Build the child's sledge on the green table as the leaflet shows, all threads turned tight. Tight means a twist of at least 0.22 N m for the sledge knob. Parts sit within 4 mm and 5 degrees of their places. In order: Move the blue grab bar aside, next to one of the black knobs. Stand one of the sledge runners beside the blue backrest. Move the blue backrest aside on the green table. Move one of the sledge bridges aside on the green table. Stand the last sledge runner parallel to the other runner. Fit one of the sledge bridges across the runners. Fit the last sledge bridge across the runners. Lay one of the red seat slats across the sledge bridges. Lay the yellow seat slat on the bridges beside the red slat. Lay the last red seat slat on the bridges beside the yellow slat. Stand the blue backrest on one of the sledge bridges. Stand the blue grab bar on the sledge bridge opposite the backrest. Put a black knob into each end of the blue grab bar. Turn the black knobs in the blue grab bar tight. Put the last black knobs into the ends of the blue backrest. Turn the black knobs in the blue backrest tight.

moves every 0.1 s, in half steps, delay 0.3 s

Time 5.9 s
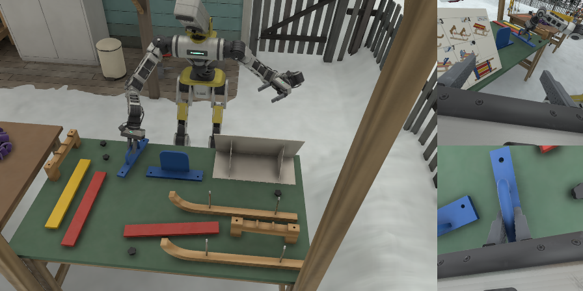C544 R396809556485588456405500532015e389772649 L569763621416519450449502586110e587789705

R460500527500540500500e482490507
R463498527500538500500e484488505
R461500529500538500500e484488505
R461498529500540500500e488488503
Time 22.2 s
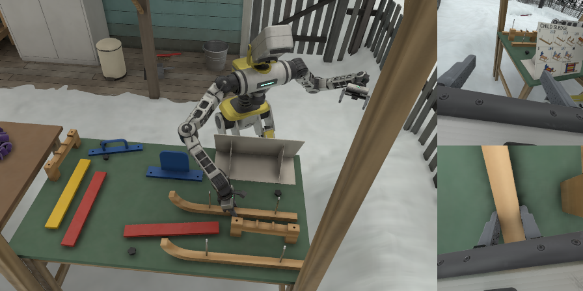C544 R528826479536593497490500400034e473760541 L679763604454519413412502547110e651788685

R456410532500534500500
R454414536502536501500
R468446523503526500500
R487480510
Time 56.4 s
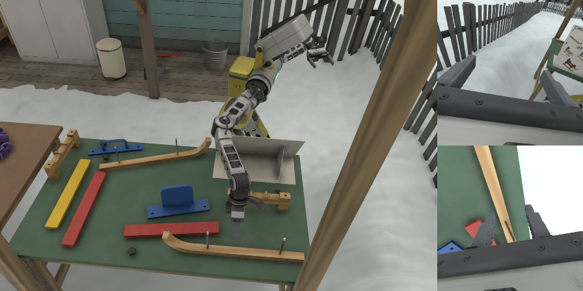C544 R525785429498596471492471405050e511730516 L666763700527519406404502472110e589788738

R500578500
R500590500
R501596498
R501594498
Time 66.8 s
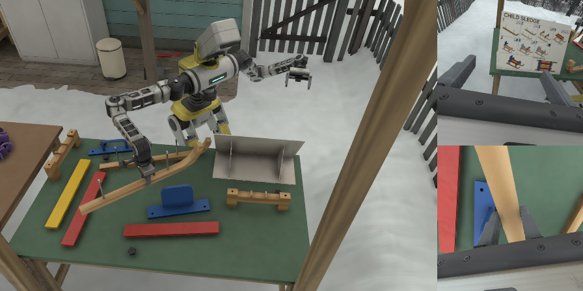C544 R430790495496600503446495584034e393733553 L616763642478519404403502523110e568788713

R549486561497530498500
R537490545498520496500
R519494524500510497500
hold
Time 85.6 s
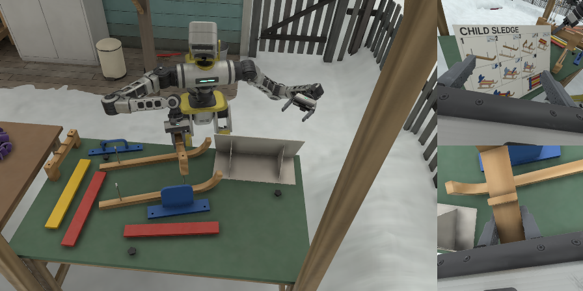C544 R462778534511589455403500476034e385739565 L599763581434519427426502568110e592788666

hold
hold
hold
R500510503503500500500
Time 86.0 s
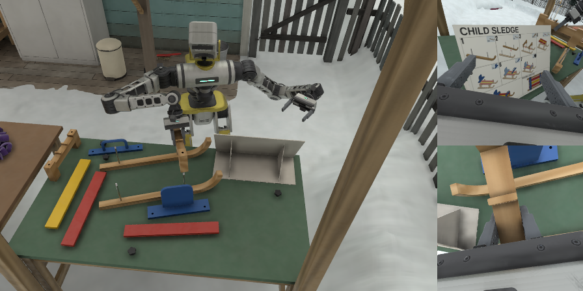C544 R462773534511588454403500476034e385737564 L599763581434519427426502568110e592788666

R500522503504502501500
R499526502504502501500
R499522502
R499518502502500501500
R500514500
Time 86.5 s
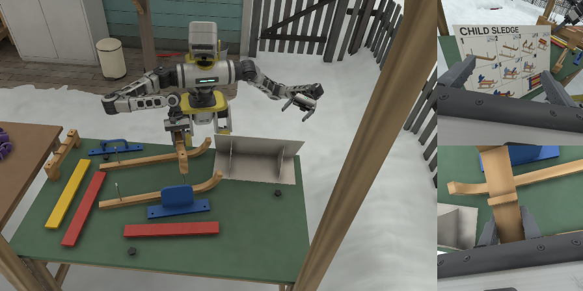C544 R462776534511589456403500477034e385738564 L599763581434519427426502568110e592788666

R500508500
R500504500
R500502500
hold
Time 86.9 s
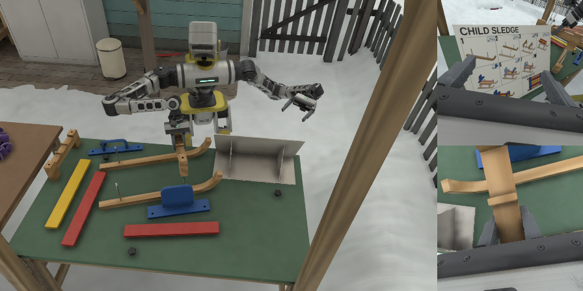C544 R462780534510590457403500477034e385740564 L599763581434519427426502568110e592788666

hold
hold
R500518503
R500542503
R500562500e496520505
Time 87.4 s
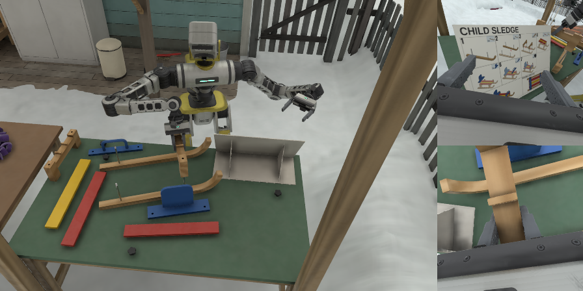C544 R462781534510590457403500477034e385740564 L599763581434519427426502568110e592788666

R500572500
R502578501501500498500
R502578501
R502566501
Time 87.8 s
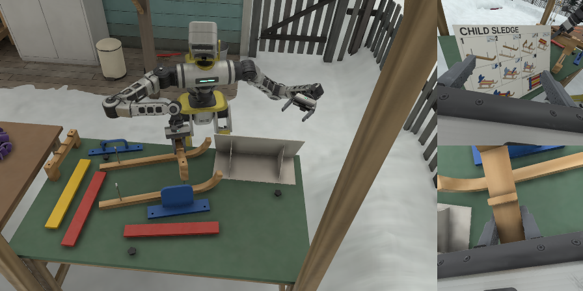C544 R462789534510590457403500477034e385743565 L599763581434519427426502568110e592788666

R500550503
R499532502
R500518500500500500512
hold
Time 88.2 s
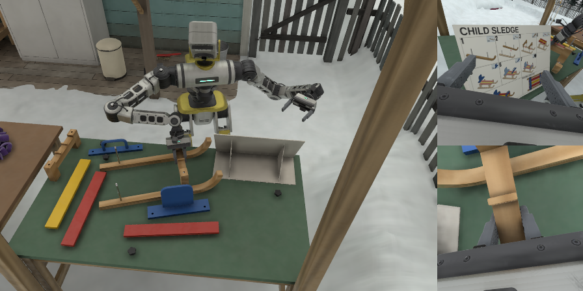C544 R462805534511590457403500477034e385750566 L599763581434519427426502568110e592788666

hold
hold
hold
hold
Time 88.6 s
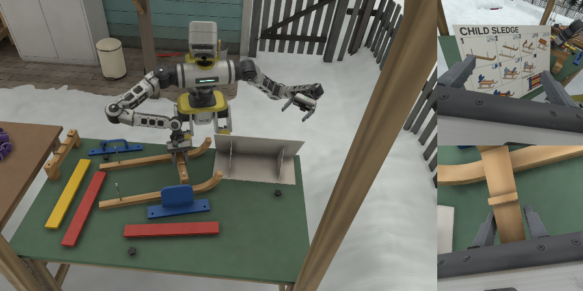C544 R462810534511590457403500477046e385753567 L599763581434519427426502568110e592788666

R500488500
R500472500
R497448500e494472498
R489434502500502500516e488466503
R465436504e469466525
R437448508500504500500e450468550
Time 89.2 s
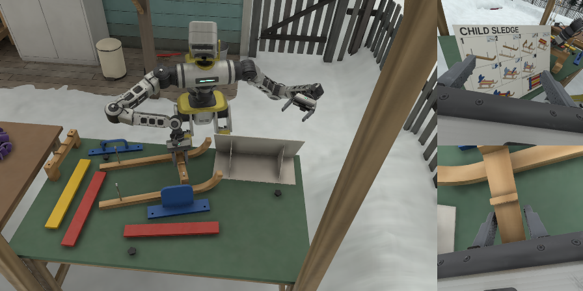C544 R462808534511590457403501477046e385752566 L599763581434519427426502568110e592788666

R413466510500506500500e433468577
R399480512500508500500
R392486515502508501500
R389488515502508501500
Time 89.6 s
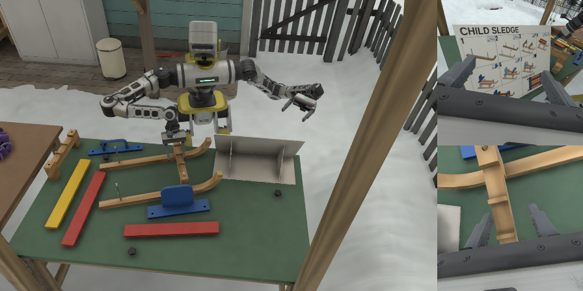C544 R455795535510590457402501478062e379744572 L599763581434519427426502568110e592788666

R390490514500508500500
R390490514500508500500
R389488515500508500500
R389488515502508501500
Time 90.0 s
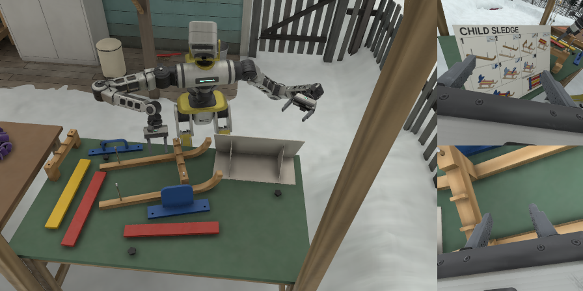C544 R433791538508590457401501484062e365739595 L599763581434519427426502568110e592788666

R390490514500508503500e501486596
R389492512499508502500e509492586
R389494512500508500500e510494577
R389496515500508500500
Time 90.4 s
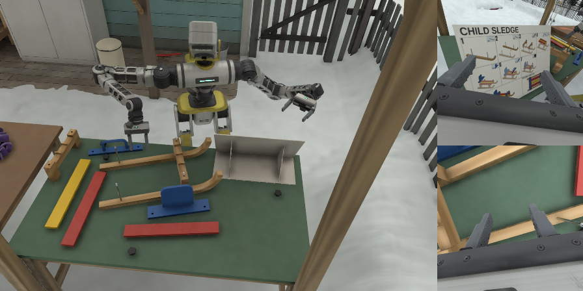C544 R410788542505590456401501490062e361733621 L599763581434519427426502568110e592788666

R390498514500508500500
R389500515499508502500
R389504515499508502500e510500527
R390508514500508500500e506508519
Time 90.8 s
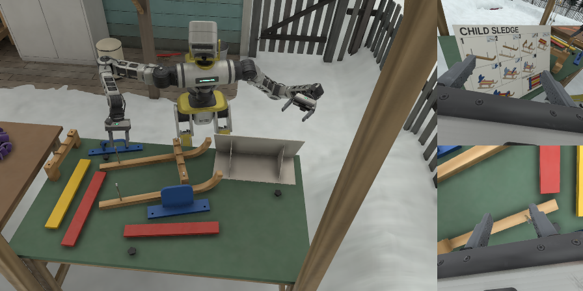C544 R389787544503590456400501495062e363731637 L599763581434519427426502568110e592788666

R392514512500508500500e503508510
R392518515499508502500e500510503
R392520515499508502500e498512499
R390520514500508500500e496512489
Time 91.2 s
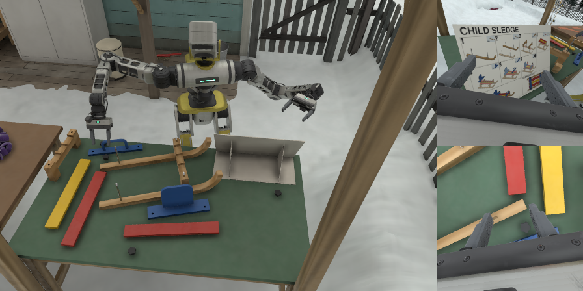C544 R363788548500589455400501501062e365731644 L599763581434519427426502568110e592788666

R392522512500508500500e493516480
R393520513499508502500
R393520513499508502500
R395520514500508503500
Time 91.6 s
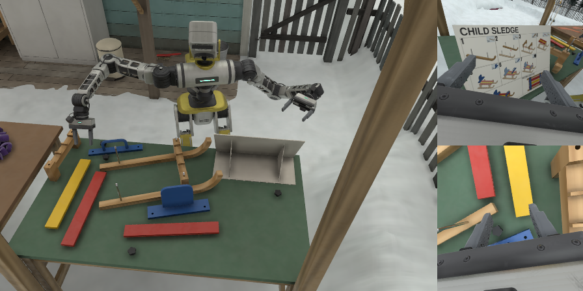C544 R340792551498589455400501507062e364733644 L599763581434519427426502568110e592788666

R414516511500506503500
R437510508500504500500
R465504504500504500500
hold
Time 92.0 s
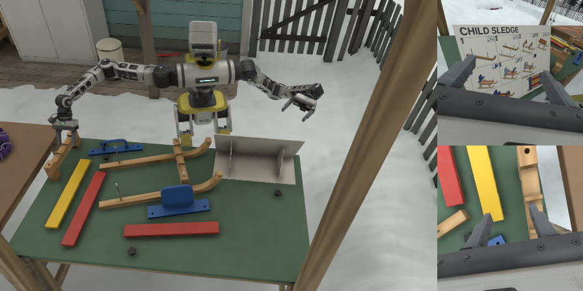C544 R317796554495589455401500512062e362736637 L599763581434519427426502568110e592788666

hold
hold
R500524500
R500546500e499518492
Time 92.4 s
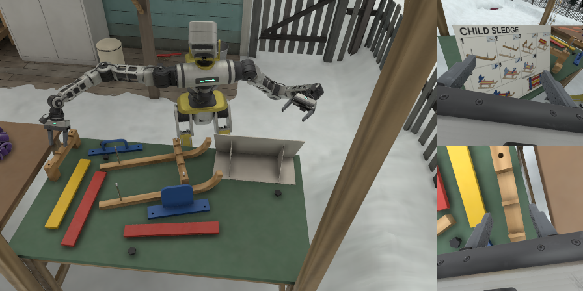C544 R309797555494589455401501515062e361738632 L599763581434519427426502568110e592788666

R498560499
R498560499
R500554500
R500542500
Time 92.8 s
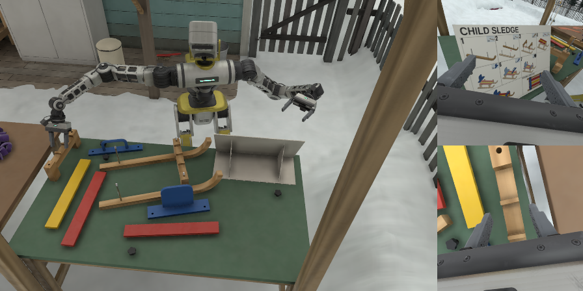C544 R309801556493589455401500515062e361739631 L599763581434519427426502568110e592788666

R500530500
R502520501
hold
R500502500
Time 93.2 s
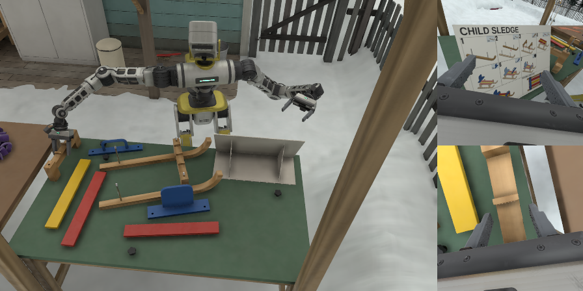C544 R309812555493589455401500515062e361742628 L599763581434519427426502568110e592788666

hold
R500500500500500500460
R500500500500500500460
R500500500500500500460
R500500500500500500467
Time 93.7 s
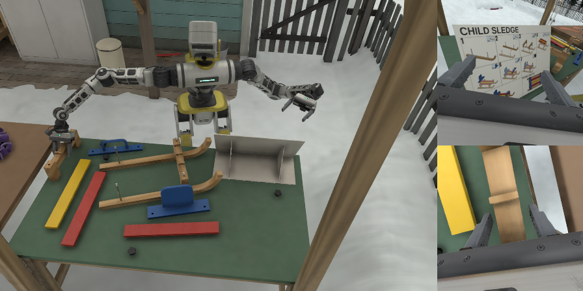C544 R309816555493589455401500515062e361743627 L599763581434519427426502568110e592788666

R500500500
hold
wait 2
R503490500
R507478498
